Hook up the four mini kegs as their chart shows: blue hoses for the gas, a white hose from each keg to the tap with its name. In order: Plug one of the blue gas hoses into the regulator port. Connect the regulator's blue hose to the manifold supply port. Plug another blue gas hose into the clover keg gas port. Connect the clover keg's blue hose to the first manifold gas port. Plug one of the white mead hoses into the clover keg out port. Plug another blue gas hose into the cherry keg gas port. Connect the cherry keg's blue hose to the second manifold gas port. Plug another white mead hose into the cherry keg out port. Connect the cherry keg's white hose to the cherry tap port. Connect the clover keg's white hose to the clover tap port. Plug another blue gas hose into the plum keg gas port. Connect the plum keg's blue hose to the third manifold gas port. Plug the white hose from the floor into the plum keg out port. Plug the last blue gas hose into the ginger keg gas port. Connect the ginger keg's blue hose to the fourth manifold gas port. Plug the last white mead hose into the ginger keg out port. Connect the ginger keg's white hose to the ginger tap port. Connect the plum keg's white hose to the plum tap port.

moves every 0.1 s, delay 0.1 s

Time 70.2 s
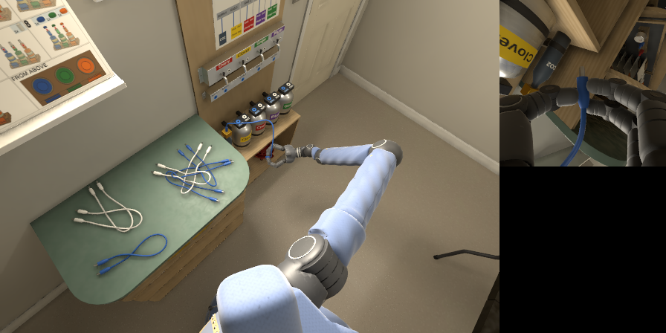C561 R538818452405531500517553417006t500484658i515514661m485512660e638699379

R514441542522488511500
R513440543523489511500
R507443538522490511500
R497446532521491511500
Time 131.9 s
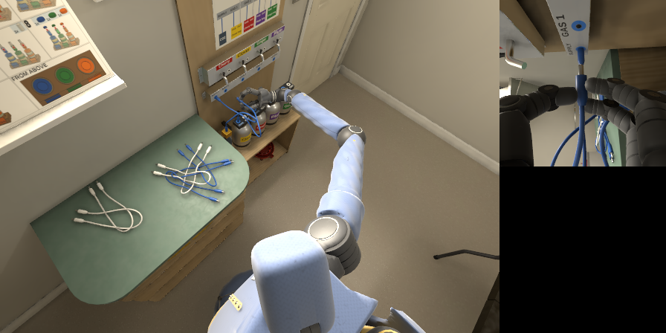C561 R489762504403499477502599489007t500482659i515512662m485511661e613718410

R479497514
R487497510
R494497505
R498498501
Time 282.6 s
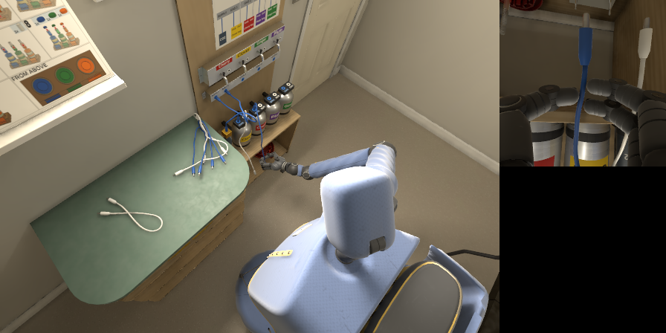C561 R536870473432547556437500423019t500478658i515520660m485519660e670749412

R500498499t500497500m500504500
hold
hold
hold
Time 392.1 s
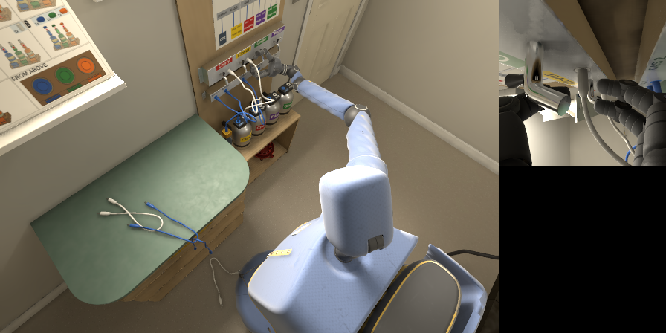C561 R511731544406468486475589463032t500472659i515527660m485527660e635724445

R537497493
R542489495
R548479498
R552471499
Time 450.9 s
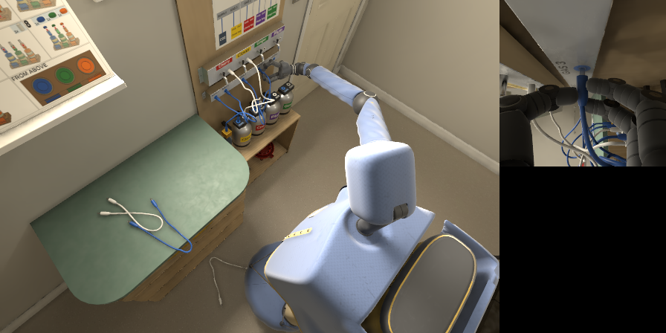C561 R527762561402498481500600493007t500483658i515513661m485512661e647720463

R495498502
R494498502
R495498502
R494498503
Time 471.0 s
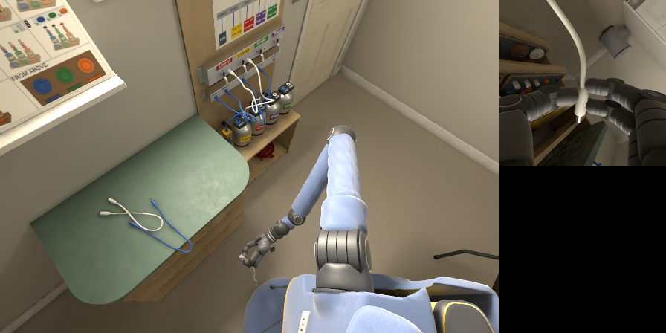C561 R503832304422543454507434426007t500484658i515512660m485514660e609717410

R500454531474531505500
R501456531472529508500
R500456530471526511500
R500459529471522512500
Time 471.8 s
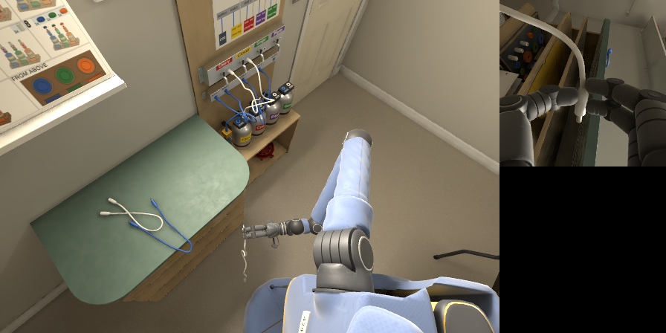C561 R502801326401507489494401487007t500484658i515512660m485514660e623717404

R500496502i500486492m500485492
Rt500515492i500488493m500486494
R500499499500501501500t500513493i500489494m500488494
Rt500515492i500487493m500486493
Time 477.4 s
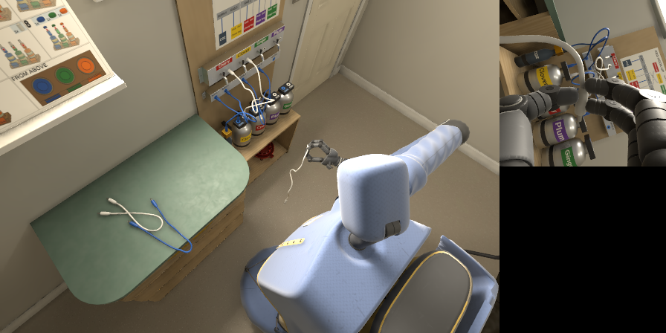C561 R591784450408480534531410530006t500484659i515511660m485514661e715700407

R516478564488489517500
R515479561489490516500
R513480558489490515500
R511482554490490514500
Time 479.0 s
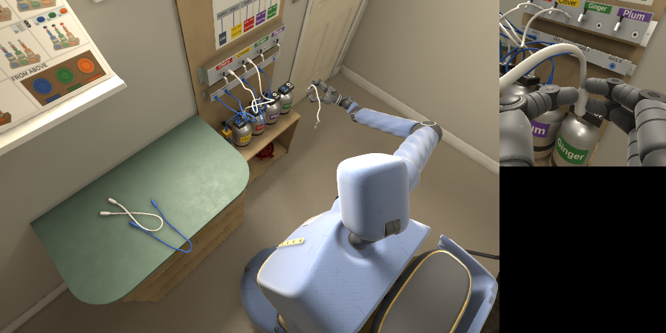C561 R597773547407495536536478590006t500484659i515511660m485514661e702715418

R470511525487500497500e480530508
R467510519490498500500e474537509
R462509510492497502500
R458507503494497502500
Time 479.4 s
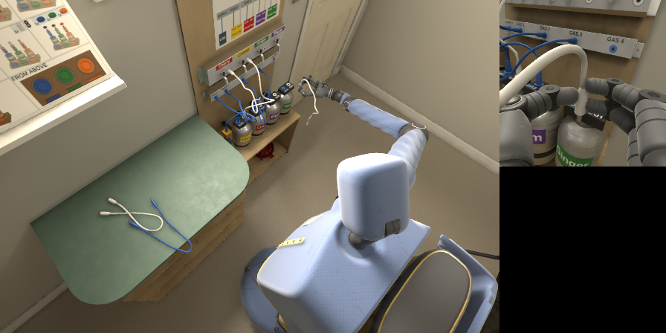C561 R584777556406500534534492594006t500484659i515511660m485514661e693728421

R457505498496497500500
R458502495498497498500
R460501493500497497500
R463501491501496497500
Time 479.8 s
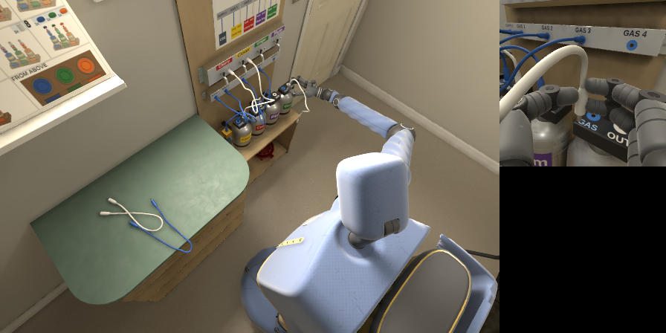C561 R568779555405501530530496595006t500484659i515511660m485514661e686731425

R468501490501496497500
R473500491501497497500
R477500491501497497500
R480499492
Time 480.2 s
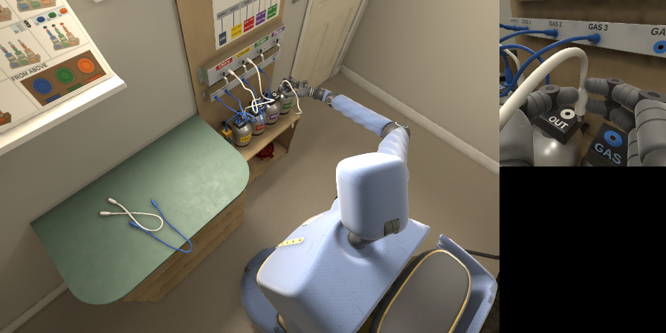C561 R556779552403503526525494597006t500484659i515511660m485514661e682732428

R484500492
R487499494500499499500
R492498496
R495498496
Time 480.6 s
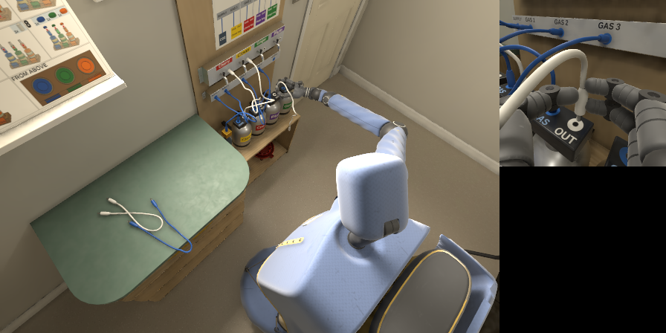C561 R550779550403504524523493597006t500484659i515511660m485514661e679733429

hold
hold
hold
Rt500516490i500486492m500485492
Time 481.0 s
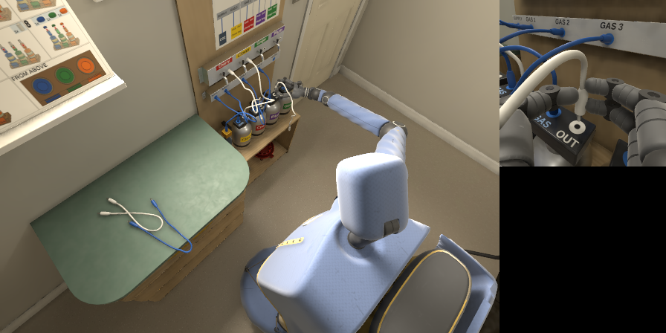C561 R549779550403504523523493597006t500484659i515511660m485514661e679733429

Rt500513492i500489494m500488494
hold
hold
hold
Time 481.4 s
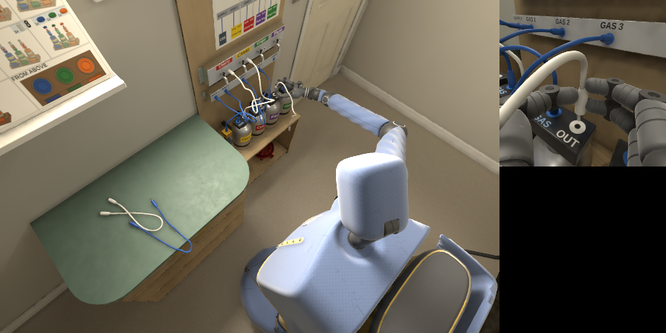C561 R549779550403504523523493597007t500484659i515511660m485514661e679733429

hold
hold
R500498499
hold
hold
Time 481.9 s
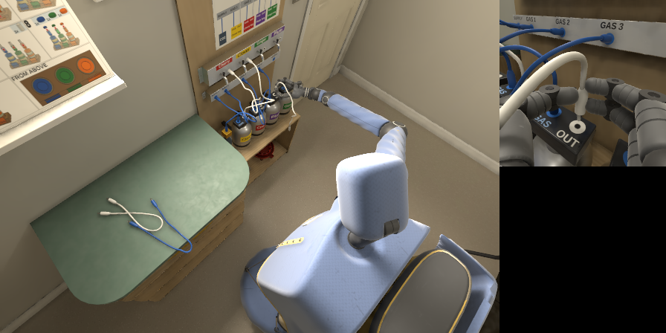C561 R549779550403504523523493597007t500484659i515511660m485514661e679733429

hold
hold
hold
R500498498
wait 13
R501499498
R501501498e496501502
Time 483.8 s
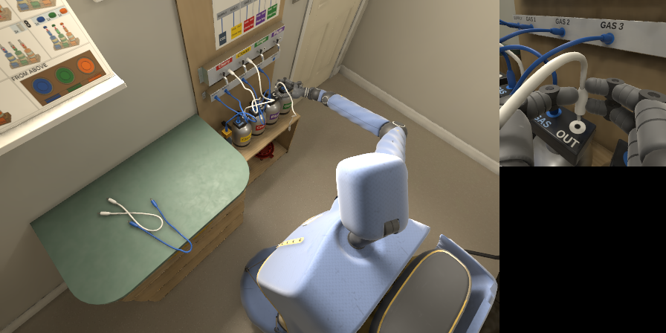C561 R549780550403504523523493597007t500484659i515511660m485514661e679733429

R501503499e495502503
R500503499
R500503499
R501502498
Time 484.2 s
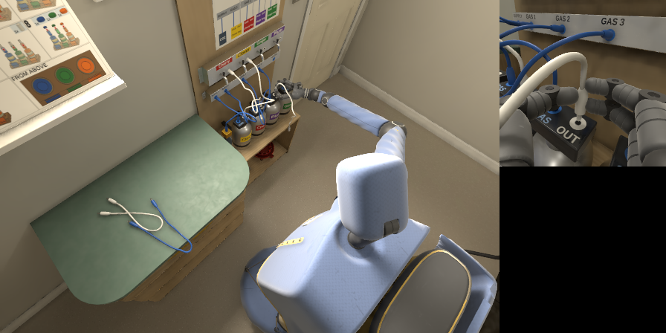C561 R549782550403504523523493597007t500484659i515511660m485514661e679733430

R501502498
R500502498
R500503499
R500503499
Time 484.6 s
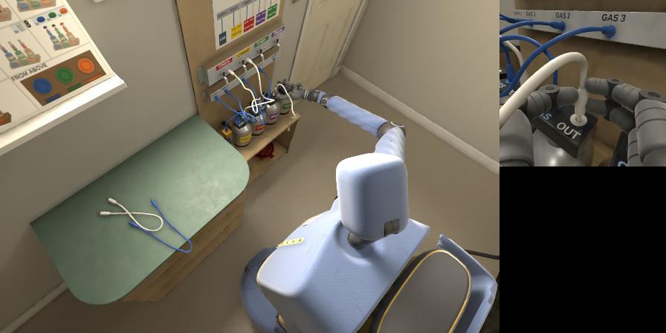C561 R549783550403504523523493597007t500484659i515511660m485514661e678734430

R500503498
R500503498t500514492i500488494m500487493
R500503499t500516491i500487493m500485492
R500502499t500517489i500485492m500484491
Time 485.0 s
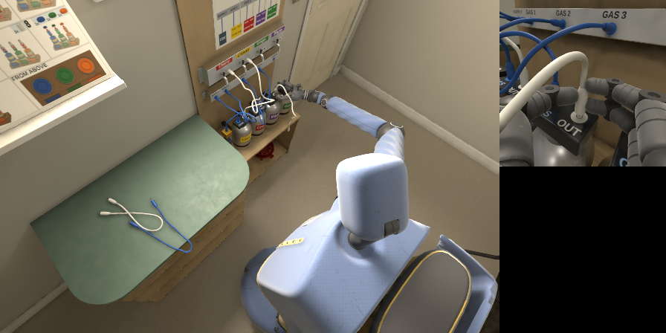C561 R549785550403504523523493597007t500484659i515512660m485514661e677735429

R500498499t500518488i500485491
hold
hold
hold
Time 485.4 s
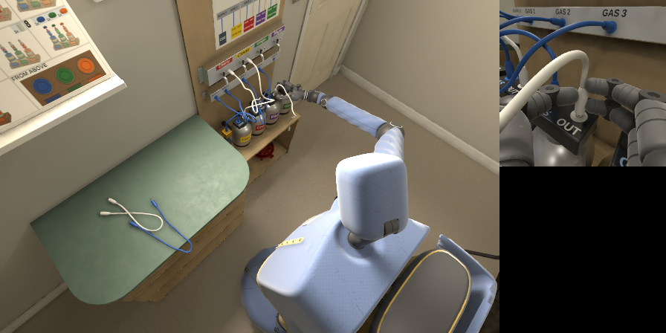C561 R549785550403504523523493597006t500484659i515511660m485514661e677735429

hold
hold
hold
R501496498500500500500
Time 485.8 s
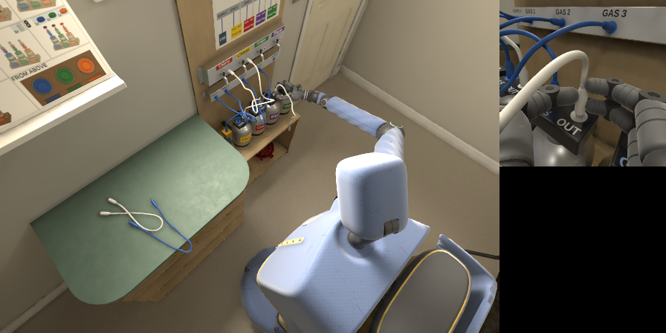C561 R549785550403504523523493597006t500484659i515511660m485514661e677735429

R501497498500500501500
R501498499
R501501499
R501503498t500515491i500488493m500486492
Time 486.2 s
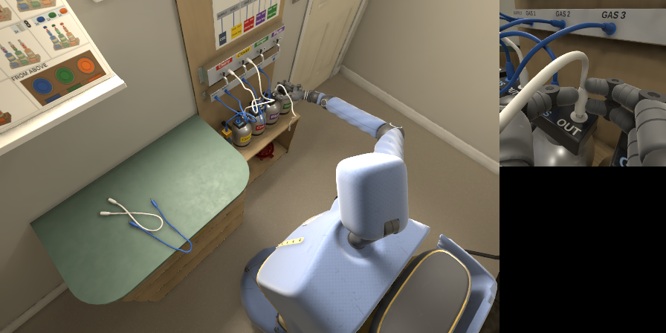C561 R549785550403503523523494597006t500484659i515511660m485514661e677736429

R501505498t500514492i500488494m500487493
R501506498t500516490i500487493m500486492
R501506498500500500500t500518489i500486492m500484491
R501508498i500485491
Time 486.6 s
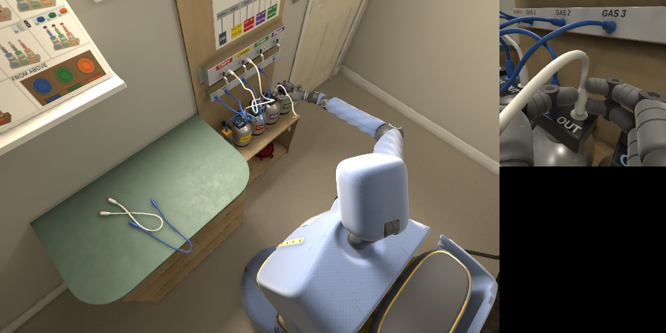C561 R550786550403502523523493597006t500484659i515511660m485514661e676737429

R501510498
R501511498
hold
hold
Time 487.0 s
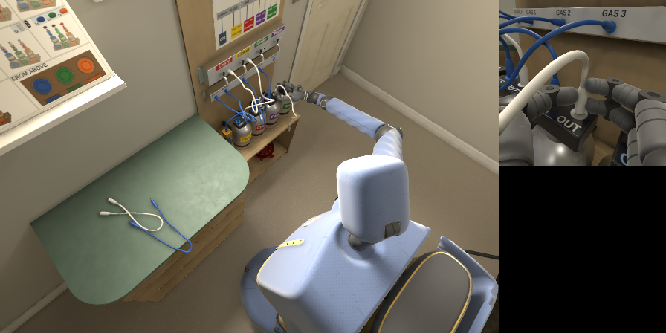C561 R550786550403502523523493597006t500484659i515511660m485513661e676738429

R501509498
R501508497
R501507497
R501506497500500500500
hold
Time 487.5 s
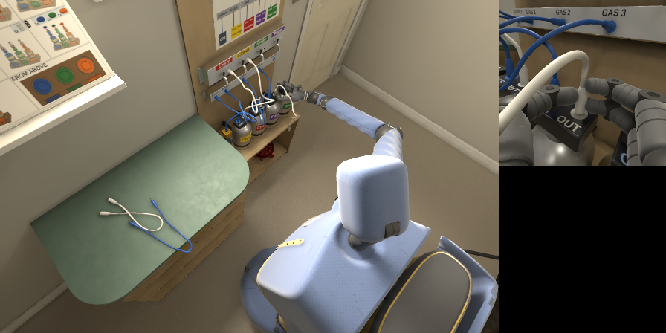C561 R550786550403502523523493597006t500484659i515511660m485513661e676738429

hold
hold
R502508497
R502510497
R502511497
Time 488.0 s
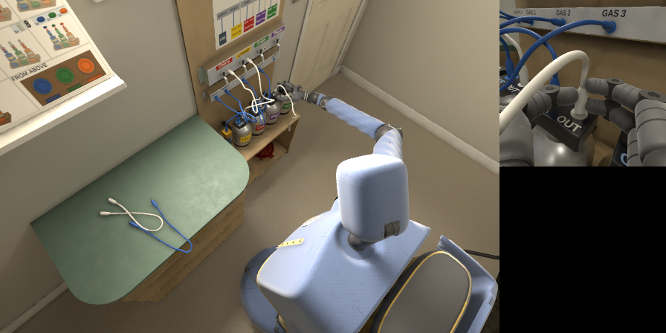C561 R550786550403502523523493597006t500484659i515511660m485513661e676738429

R502513497
R502514497
R502515497
hold
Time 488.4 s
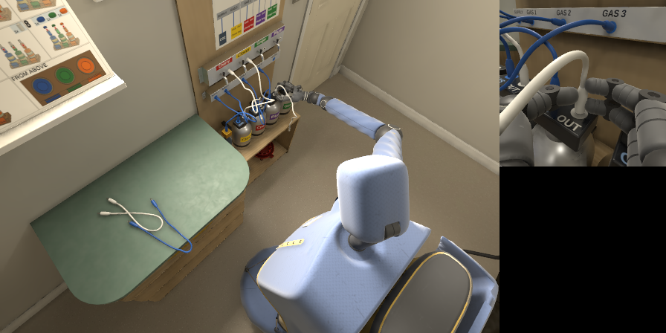C561 R550786550403502523523493597006t500483659i515511660m485513661e675738429

hold
R501513497499500499500
R501511497499500498500
R501509497500500498500
R501508497500500498500
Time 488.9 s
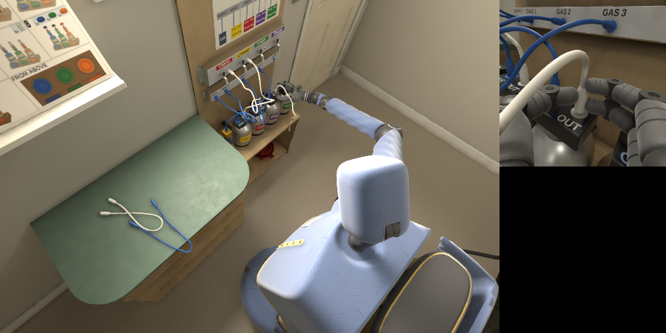C561 R550786550403503523523493597006t500483659i515511660m485513661e676737429

R501507497
hold
hold
R501509497
R502511497
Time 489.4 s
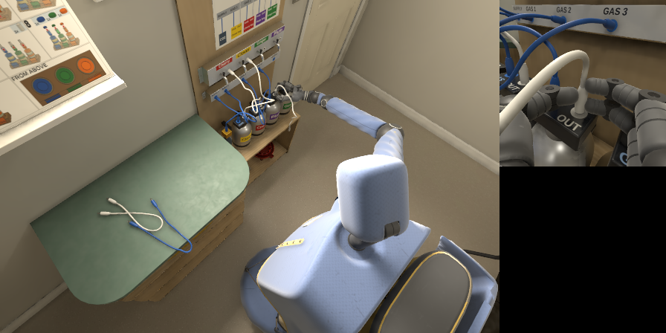C561 R550786550403504524523492597006t500484659i515511660m485513661e677737429

R502513497
R502515497
R502516497
hold
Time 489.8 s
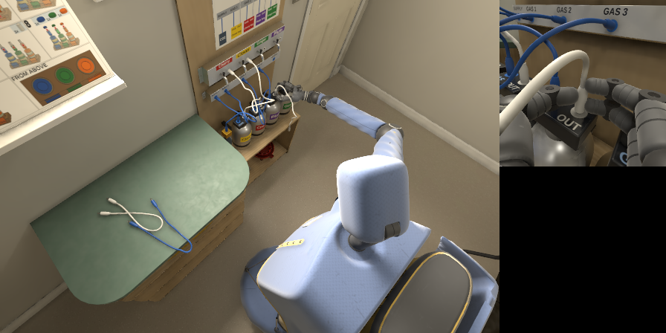C561 R550786550403504524523492597006t500483659i515511660m485513661e676737429

hold
R501511496
R501507496
R501506496
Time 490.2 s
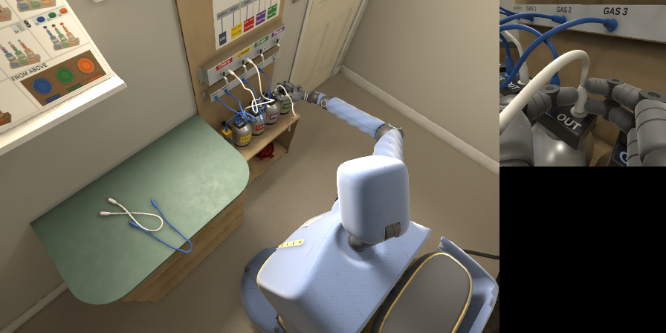C561 R550786550403504524523492597006t500484659i515512660m485513661e676737429

R501505496
R501504496
hold
hold
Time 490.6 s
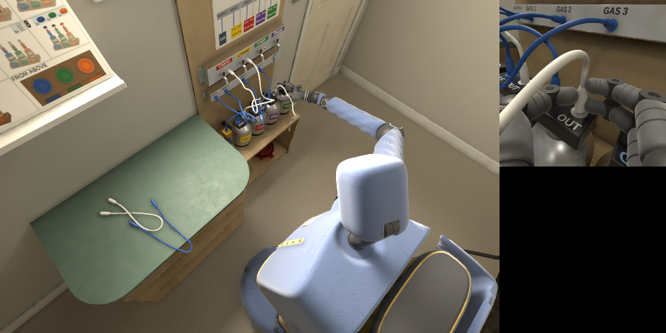C561 R550786549403504524523492597006t500484659i515511660m485513661e677736429

R501502497
R501500497
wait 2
R502499497
R501498497
R501497497
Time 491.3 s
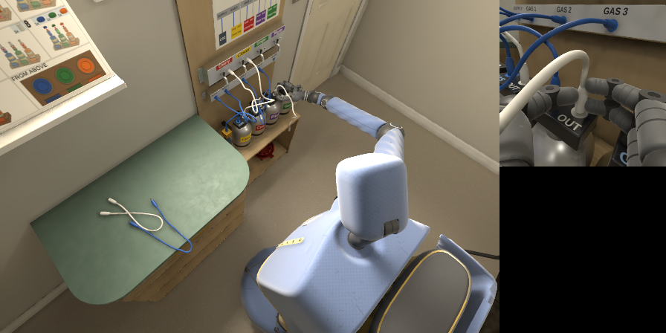C561 R550786549403505523523492597006t500484659i515511660m485513661e678736429

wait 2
R501498497
R501499498m500484491
Rt500513491i500490494m500489493
Rt500503497i500500498m500499497
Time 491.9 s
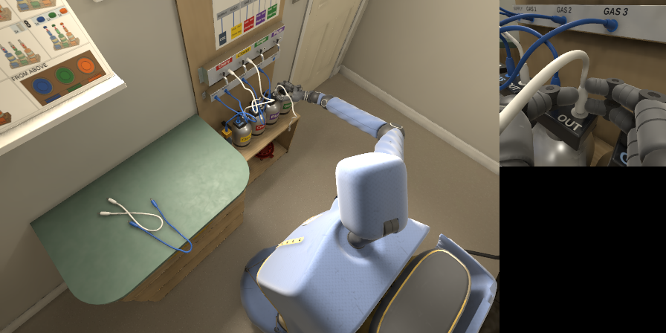C561 R550786549403504523523492597006t500484659i515511660m485513661e678736429

Rt500496500i500507500m500506499
Rt500495500i500508500m500506500
Rt500495500i500507500m500506500
Rt500498500i500503500m500503500
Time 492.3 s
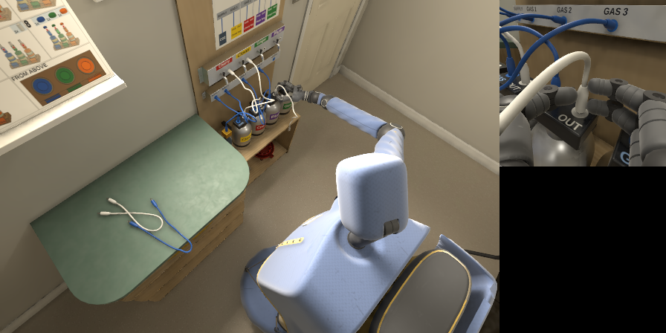C561 R550786549403505523523492597016t500480659i515518660m485518660e678736429

Rm500501500
hold
R500498498
Rm500499500
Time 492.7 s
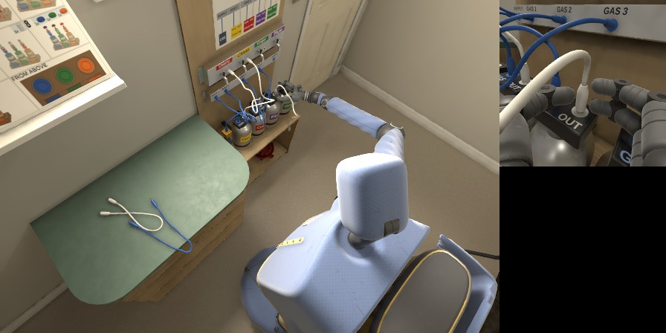C561 R550786549403505523523492597019t500479659i515520660m485520660e678736429

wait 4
R500498498
hold
hold
hold
R496496500497500504500
